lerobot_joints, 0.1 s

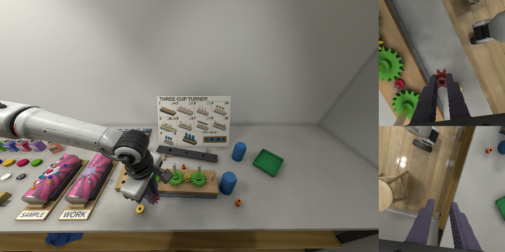R joints 136 84 -98 129 -61 115 -55, 270 -351 329, 0 0 -100, 96 28 0, 30. L joints 102 47 -116 130 -95 72 -16, 331 174 99, 0 0 -100, -99 14 0, 17. Torso joints 391. Base. Head 10 38. Camera 155 14 572, 78 13 -61, 17 -99 0
{"right_j1.pos": 135.7, "right_j2.pos": 83.8, "right_j3.pos": -98.1, "right_j4.pos": 128.7, "right_j5.pos": -60.9, "right_j6.pos": 115.4, "right_j7.pos": -55.1, "right_grip.pos": 24, "left_j1.pos": 101.9, "left_j2.pos": 46.6, "left_j3.pos": -115.7, "left_j4.pos": 130.1, "left_j5.pos": -94.9, "left_j6.pos": 71.7, "left_j7.pos": -15.5, "left_grip.pos": 13, "t1.pos": 390.5, "forward.pos": 0.0, "left.pos": 0.0, "turn_left.pos": 0.0, "pan.pos": 9.6, "tilt.pos": 37.9}

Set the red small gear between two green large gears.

{"right_j1.pos": 135.7, "right_j2.pos": 83.8, "right_j3.pos": -98.1, "right_j4.pos": 128.5, "right_j5.pos": -60.9, "right_j6.pos": 115.4, "right_j7.pos": -55.2, "right_grip.pos": 24, "left_j1.pos": 105.3, "left_j2.pos": 46.3, "left_j3.pos": -112.1, "left_j4.pos": 127.9, "left_j5.pos": -88.4, "left_j6.pos": 75.4, "left_j7.pos": -13.1, "left_grip.pos": 0, "t1.pos": 390.4, "forward.pos": 0.0, "left.pos": 0.0, "turn_left.pos": 0.0, "pan.pos": 9.4, "tilt.pos": 38.0}
